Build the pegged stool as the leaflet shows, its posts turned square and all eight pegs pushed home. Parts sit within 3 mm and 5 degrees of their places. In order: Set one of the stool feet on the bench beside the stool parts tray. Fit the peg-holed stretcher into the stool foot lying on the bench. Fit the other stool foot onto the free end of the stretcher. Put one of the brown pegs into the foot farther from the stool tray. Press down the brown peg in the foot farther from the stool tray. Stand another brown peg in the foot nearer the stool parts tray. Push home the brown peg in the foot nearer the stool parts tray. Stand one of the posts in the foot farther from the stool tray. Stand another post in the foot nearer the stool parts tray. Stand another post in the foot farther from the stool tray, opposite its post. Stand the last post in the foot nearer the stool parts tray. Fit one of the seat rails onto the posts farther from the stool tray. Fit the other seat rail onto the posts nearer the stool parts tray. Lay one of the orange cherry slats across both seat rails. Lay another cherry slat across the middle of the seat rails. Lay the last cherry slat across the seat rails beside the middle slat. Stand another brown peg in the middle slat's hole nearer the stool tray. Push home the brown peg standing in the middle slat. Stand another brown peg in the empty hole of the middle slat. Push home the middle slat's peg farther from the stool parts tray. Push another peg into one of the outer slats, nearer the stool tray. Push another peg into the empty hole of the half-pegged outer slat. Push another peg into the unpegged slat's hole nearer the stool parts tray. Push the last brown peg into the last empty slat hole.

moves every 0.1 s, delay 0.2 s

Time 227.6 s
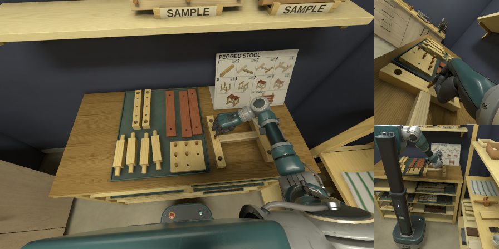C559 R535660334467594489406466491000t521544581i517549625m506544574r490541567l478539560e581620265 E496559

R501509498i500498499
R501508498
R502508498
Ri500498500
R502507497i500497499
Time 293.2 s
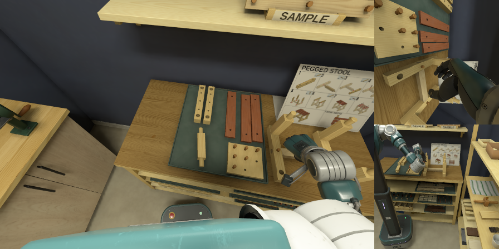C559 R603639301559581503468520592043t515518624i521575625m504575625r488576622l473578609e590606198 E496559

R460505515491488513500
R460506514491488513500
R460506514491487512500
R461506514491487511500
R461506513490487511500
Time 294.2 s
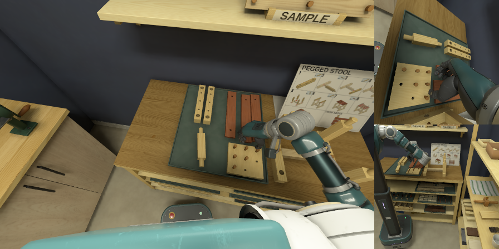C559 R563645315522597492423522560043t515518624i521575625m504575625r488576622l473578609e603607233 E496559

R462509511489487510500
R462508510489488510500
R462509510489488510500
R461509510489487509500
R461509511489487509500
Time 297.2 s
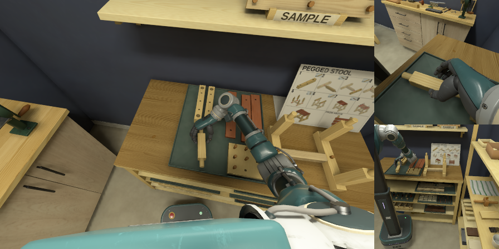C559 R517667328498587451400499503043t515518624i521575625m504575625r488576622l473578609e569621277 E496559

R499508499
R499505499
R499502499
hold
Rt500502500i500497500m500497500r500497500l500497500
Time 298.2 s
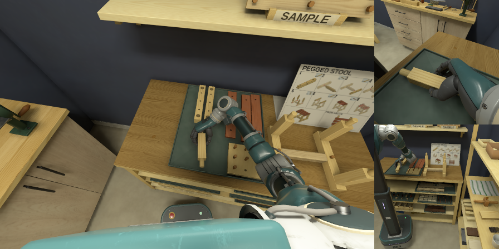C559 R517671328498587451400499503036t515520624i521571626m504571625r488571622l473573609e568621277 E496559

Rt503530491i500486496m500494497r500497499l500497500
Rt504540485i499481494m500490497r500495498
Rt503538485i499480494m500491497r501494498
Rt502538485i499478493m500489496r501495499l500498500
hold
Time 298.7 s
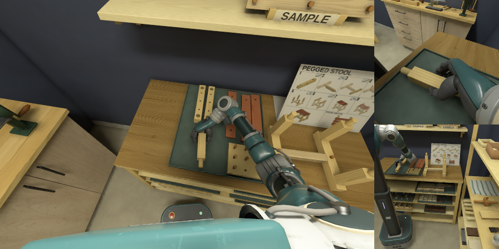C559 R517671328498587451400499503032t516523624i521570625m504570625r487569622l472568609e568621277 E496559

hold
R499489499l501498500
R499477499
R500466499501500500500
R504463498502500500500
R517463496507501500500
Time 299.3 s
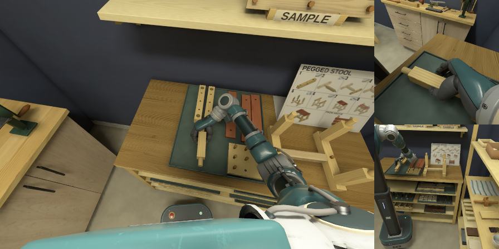C559 R517666328498587451400499503032t517523624i520570625m504569625r488568622l472567609e569621277 E496559

R531467494513502500500
R543471492517503501500t500538485m501489497r500495499
R548474491519503501500e540491464
R549476491520503501500
R548478490520502501500
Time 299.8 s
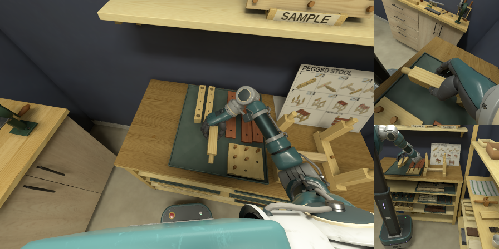C559 R530650326496595469400498506032t516523624i520570625m504569625r487568622l472567609e582618269 E496559

R547478490519502500500
R547479490519502500500
R546481488520503500500e520486452
R544483486520502500500e511491449
R541486483520502499500e502496448
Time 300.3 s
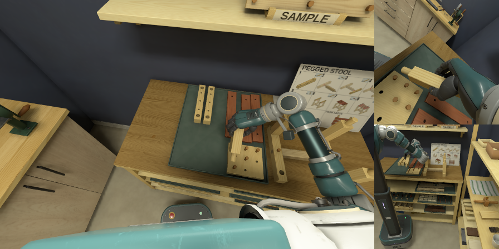C559 R554639323495600503401494509032t516523624i520570625m504569625r487568622l472567609e600610248 E496559

R539487482520502498500e495500449
R538491479520503498500t499538485r501494498
R536493477520502497500
R534496474520502496500
R531498472520502496500
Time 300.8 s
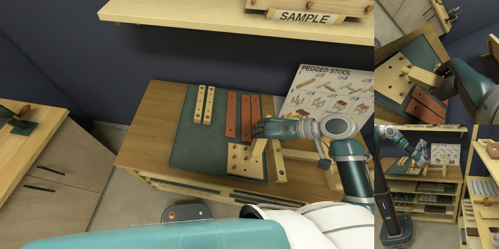C559 R575633316497593538401492511032t516523624i520570625m504569625r487568622l472567609e599609223 E496559

R528502468519502495500
R525505466519502495500
R524507465519503494500
R523508465519503494500
R522508466518502494500
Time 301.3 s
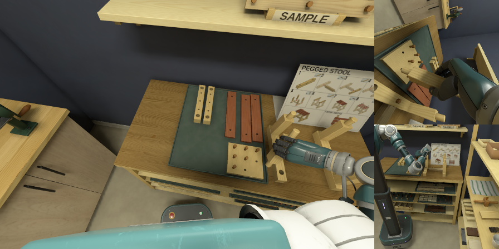C559 R590633302505574567401496513032t516523624i520570625m504569625r488568622l472567609e583613200 E496559

R521509469517501494500
R517511477514501495500
R511511486510501497500t498538485r500495499l500498500
R505507495
R501503499
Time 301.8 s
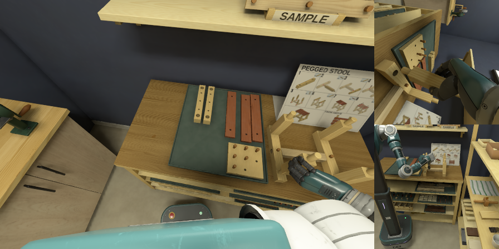C559 R601637287514551585401500516032t516523624i520570625m504569625r488568622l472567609e563616189 E496559

hold
hold
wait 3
R499499503
hold
hold
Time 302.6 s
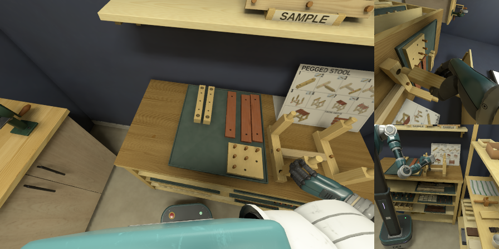C559 R602638286514549586401500516032t515523624i520570625m504569625r487569622l472567610e561617188 E496559

hold
R499501503500499498500t498538485i500479494r501494498
R500503506500498496500
R501505508500497496500
R501506507500498497500
R500504504500499498500
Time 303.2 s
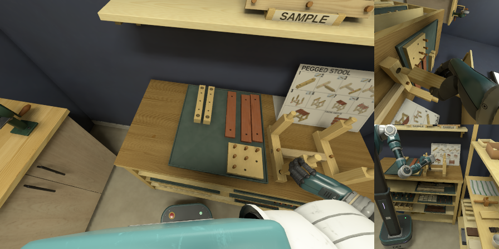C559 R602639288514549586401503515032t515523624i521570625m504569625r487569622l472567610e563617190 E496559

hold
hold
hold
hold
R499500499
R498500498499500501500
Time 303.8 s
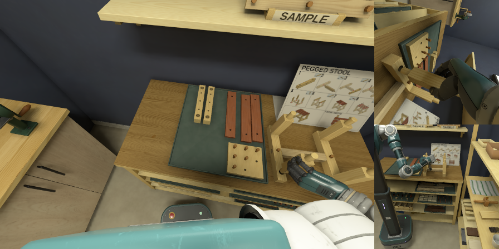C559 R603640290514549586401506513032t515523624i521570625m504569625r487569622l472567610e564617191 E496559

R498500498
hold
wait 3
R499501500
R499503501
R499505501
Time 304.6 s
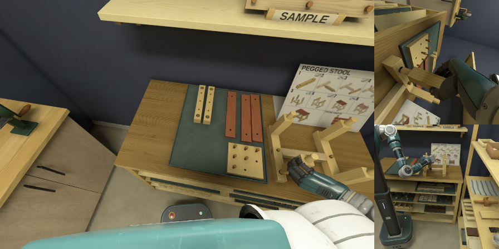C559 R603641289513549586401505513032t515523624i521570625m504569625r487569622l472567610e563617190 E496559

R499505501
R499506500
R499506500
R498506501
R498505501
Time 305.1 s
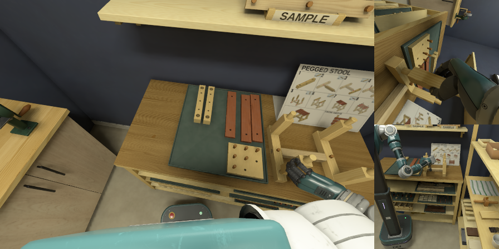C559 R603643289513549586401505513032t515523624i521570625m504569625r487569622l472567610e563618191 E496559

R499505501
R499505500
R499505500
R499506500
R499506501
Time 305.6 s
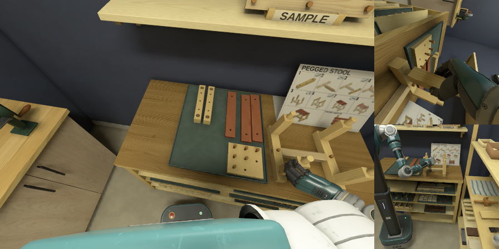C559 R603646289513549586401505513032t515523624i521570625m504569625r487569622l472568610e562618191 E496559

R499506501
R498505501
R498505500
R499506500
R499506500
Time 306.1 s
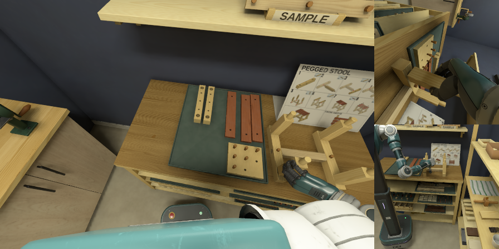C559 R603649289513549586401505513032t515523624i521570625m504569625r487569622l472568610e562619192 E496559

R499506501
R499505501m500490497l501496499
R499504501
hold
hold
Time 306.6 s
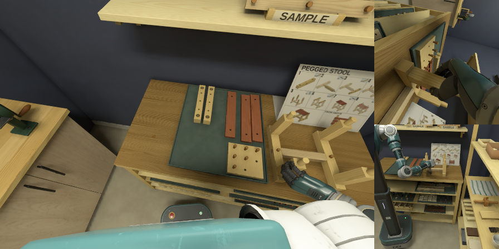C559 R603651289513549586401505513032t514523624i521570625m504569625r487569622l472567609e562620193 E496559

R499500501
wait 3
R499500501
hold
R499500501
hold
hold
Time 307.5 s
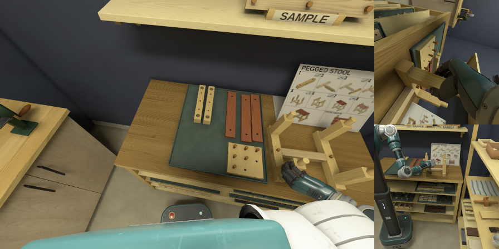C559 R603651289513549586401505513032t514522624i521570625m504569625r487569622l472568609e561619193 E496559

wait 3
Rt499531489i500484495m501492497r500496499l501498500
Rt499512497i500494498m500497499r500498500l500499500
Rt500499500i500501500m500501500r500501500l500501500
Rt500499500r500501500l500501500
Rt500499500i500502500m500502500r500502500l500502500
Rt500499500i500502500m500502500r500503500l500503500
Rt500495500i500505500m500505500r500505500l500506500
Rt500495500i500506500m500505500r500506500l500510500
Rt500497500i500503500l501508500
Rt501500500
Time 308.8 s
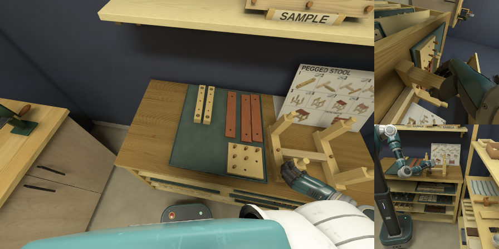C559 R603651289513549586401505513040t514519624i521573625m504573625r487573622l472571609e561619193 E496559

R499499500
R498494494t500501500
R497489486t500502500i500499500m500499500r500499500l500499500
R495482479t500506500i500498500m500498500
R495477475t500502500i500499500m500499500
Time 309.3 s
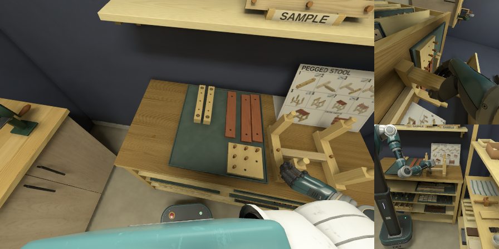C559 R603651288513549586401505513046t515516624i521577625m504577625r487577622l473579609e561619192 E496559

R495474474
R493473477500500501500
R482472493498501503500t500499500
R470472512494503506500
R462478530491503507500
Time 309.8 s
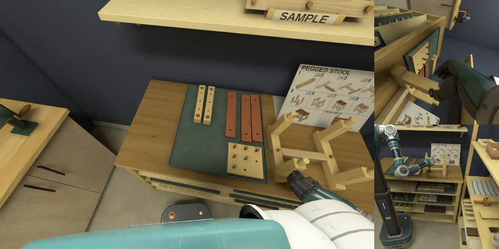C559 R600640276513550586401505513042t515519624i521575625m504575625r487576622l473578609e557613183 E496559

R461486541491503507500
R463495548491502506500
R466501550492502504500
R468505551492501503500
R469508552492500502500
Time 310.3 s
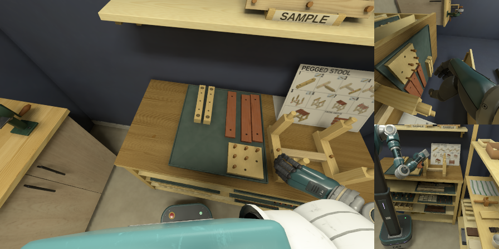C559 R584631290511562578402496517042t515518624i521575625m504575625r487576622l473578609e560614185 E496559

R470510552492500502500
R471511552492500501500
R472512552492500501500e517517556
R473513552492500501500e512516560
R473514552492500501500e506514561
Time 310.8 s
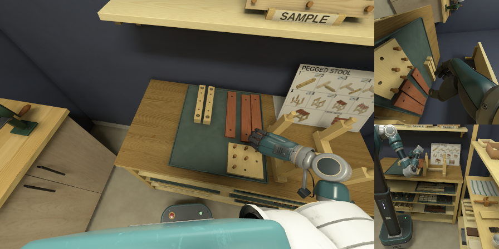C559 R569635315510573568402495519042t515518624i521575625m504575625r487576622l473578609e572622205 E496559

R473514552492499500500e503510561
R473514552493499500500e498507561
R473514552493500501500e494505561
R474513551493500501500e490502560
R474513551493500501500e486498559
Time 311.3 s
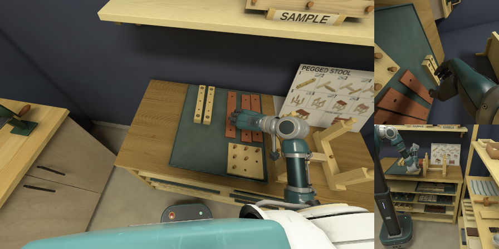C559 R557642340509582557402497519042t515518624i521575625m504575625r487576622l473578609e575629235 E496559

R474513551493500500500e483495558
R473514550492500500500e480491558
R474514550493499501500e478487558
R474514550493499501500
R476515548493500501500
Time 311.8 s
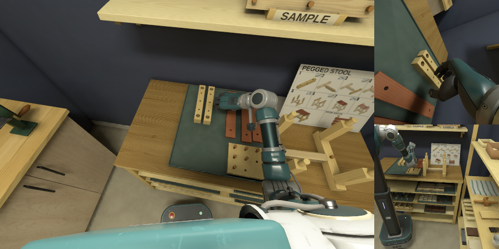C559 R544649366508589546402499520042t515518624i521575625m504575625r487576622l473578609e568627264 E496559

R477516544494500500500
R483519531496500500500
R490519516498500500500
R496514504
hold
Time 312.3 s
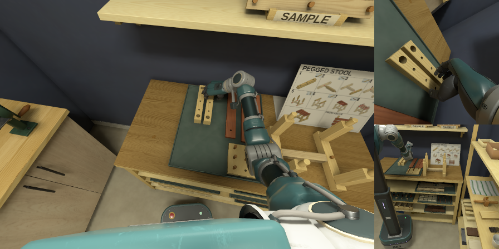C559 R533657388507593535402500519042t515518624i521575625m504575625r487576622l473578609e558617288 E496559

hold
hold
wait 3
R499499497
hold
hold
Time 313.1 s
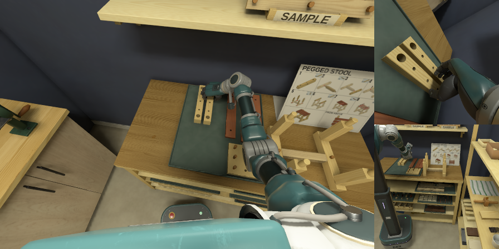C559 R532661390506594535402499519042t515518624i521575625m504575625r487576622l473578609e556616290 E496559

hold
R498505497t500502500i500499500m500499500r500499500l500499500
R497511496t501508499i500496499m500498499
R497513496t500503500i500498500m500499500l500499500
R498509498t500499500i501500500
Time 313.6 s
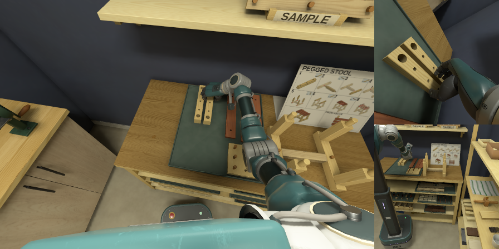C559 R532662389506594535402499519041t515519624i521575625m504575625r487576622l473578609e556617289 E496559

R499507498
R499507498i500501500
R499507499
R499506499t500497500i500502500m500502500r500502500l500502500
Ri500503500
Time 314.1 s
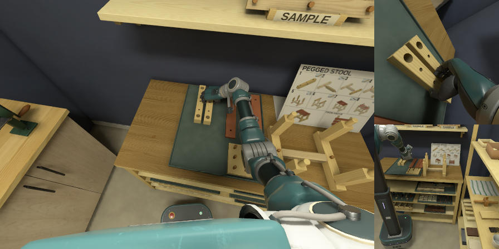C559 R531668388506594534402499519039t515520624i521574625m504574625r487575622l473577609e555618289 E496559

R498502499
Ri500503500
hold
R499498499i500503501
R500498498i500502500r500498500l500498500
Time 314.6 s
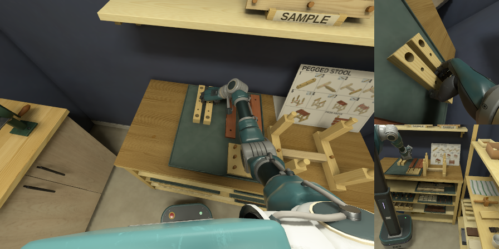C559 R531669389506594535402499519044t515517624i521576625m504576625r487577622l473579609e555618289 E496559

R501500498t500506500i500497500m500498500
R501503498t501514498i500492499m500496499
R500503499t502522495i500488498m500494498
Rt500496500i500501500m500501500
Rt500493501
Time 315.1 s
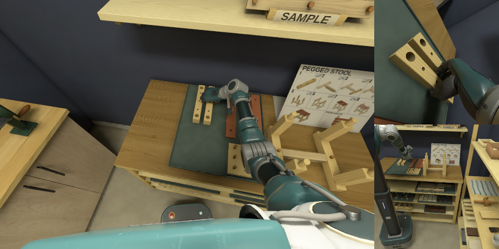C559 R532669389506594535402499519035t515524624i521573625m504574625r487575622l473577609e555618289 E496559

Rt500503500i500498500m500500501r500497500l500498500
Rt502522495i500488498m501495499r500494500l500494500
Rt504538487i500481496m501490498
Rt504536486i499480495m501490497
Ri499479494m500489497r501494498
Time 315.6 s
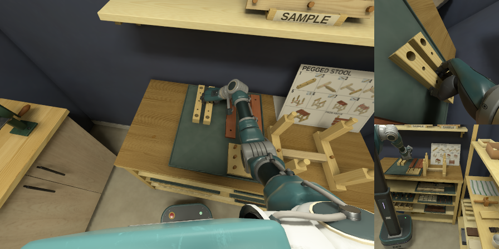C559 R531670389506594535402499519034t515525624i521573625m504574625r487571622l473574609e555618289 E496559

Rt504536484i499477493m500488496r501493498
hold
Rr500495499
hold
hold
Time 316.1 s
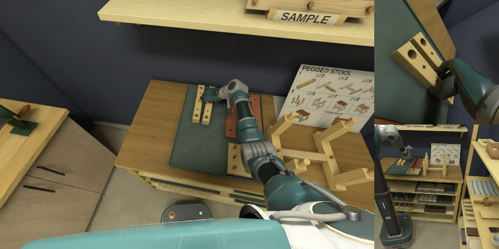C559 R531670389506594535402499519032t517527624i521573625m504573625r487569621l473571609e555618289 E496559

R499489499t502535484
R499478499501501500500
R501466499501502500500
R505462497501504500500
R514465494503509499500
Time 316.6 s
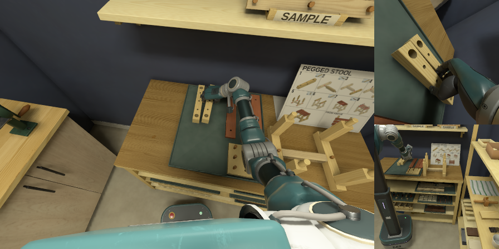C559 R532665388506593535402499520032t517527623i520573625m504573625r487569621l473571609e556618288 E496559

R523474491504515499500e509511481
R529481489505519499500t501535485r501497499
R530482489505520499500
R530484489505519499500
R530484490505519499500t501535485r500495499
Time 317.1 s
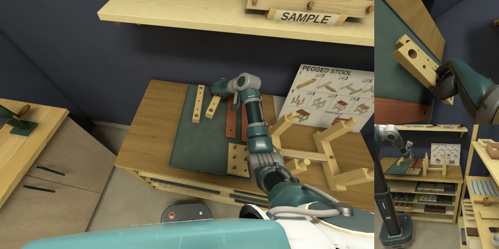C559 R542651385516591538409499541032t517527624i520573625m504573625r487569621l473571609e560622281 E496559

R529483490505519499500
R529483490505520499500
R530483490505520498500
R530484490505519498500t501535485r501497499e495507488
R530483490505519499500
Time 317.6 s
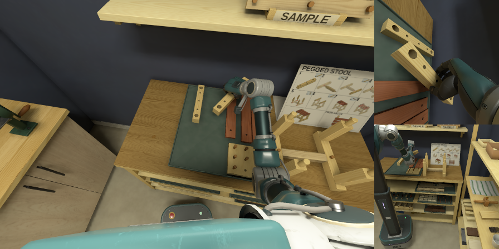C559 R558643381530588537428495569032t516527624i520573625m504573625r487569622l473571609e563626271 E496559

R530484490505519499500
R530483490505519498500t501535485r500495499
R530484490505519498500
R530483491505520498500
R530483491505520499500
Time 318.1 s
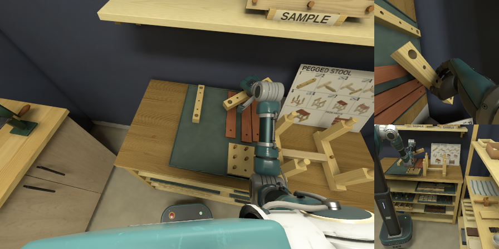C559 R575635376543584532454490588032t516527623i521573625m504573625r487569622l473571609e560629266 E496559

R530483490505520499500
R530484489505519499500e499500501
R530485488504519499500e506499500
R530485487504520499500e505498502
R530486486504520500500e498498505
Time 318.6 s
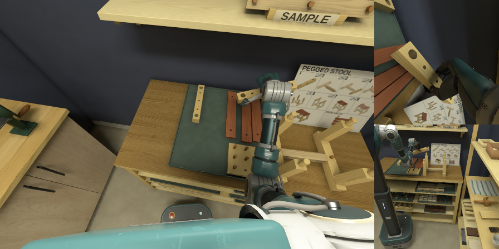C559 R591628371553582522486483598032t516527623i520573625m504573625r487569622l473571609e557630265 E496559

R529487486504520500500
R530488484503520500500
R530489483503520501500
R530490482503520502500e502497508
R529490481503519502500e507496507
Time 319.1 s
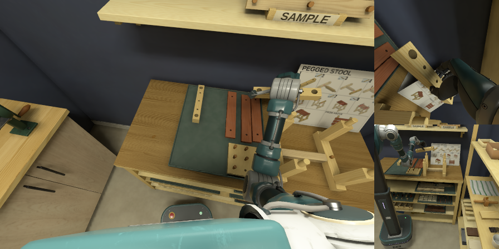C559 R607622363558581507521477595032t516527623i520573625m504573625r487569622l473571609e556630267 E496559

R529490479502520502500t500535485r501496499e507495508
R529492478502520503500
R529492478502520503500
R529493477502519503500
R528494475502519504500
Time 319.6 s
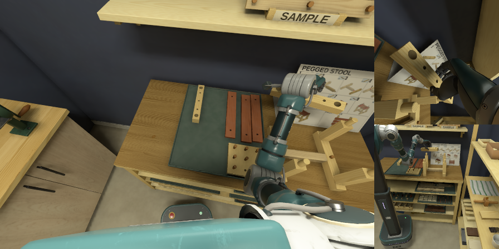C559 R621619353553584491553475581032t515527623i521573625m504574625r488570622l473571609e557628271 E496559

R528495474502519504500
R528496473501520505500
R528496472501520505500
R527497471501519506500
R527498470501519506500
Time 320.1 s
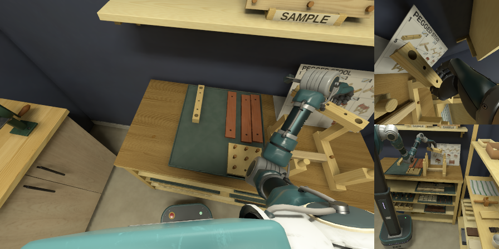C559 R635617340541588477578479558032t515527623i521573625m504574625r488570622l473571609e560625276 E496559

R528498470501519506500
R528498470502519505500
R528497470502519505500
R527498470501519506500
R527497470501519506500
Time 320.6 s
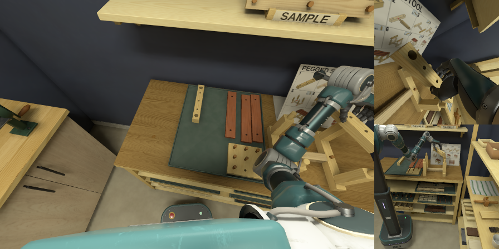C559 R649617325522592469595487529032t515527623i521573625m504574625r488570622l473571609e566620281 E496559

R527498470501519506500
R527498470501519505500
R525499472501517505500
R519502478501513504500
R512505484501509503500
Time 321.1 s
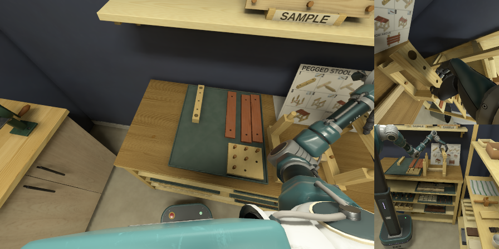C559 R662617311501594467600497496032t515527623i521573625m504574625r488570622l473571609e576612285 E496559

R505504492500505501500
hold
hold
Rt502534486r500494499
hold
